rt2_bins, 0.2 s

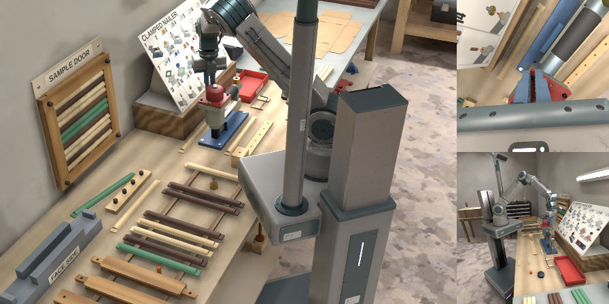R 542 194 191, 0 0 -100, -7 -100 0, 7. Base. Camera -1114 654 1179, 77 -24 -59, -31 -95 -1

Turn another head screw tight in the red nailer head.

0 127 127 128 128 128 44 255 128 128 128
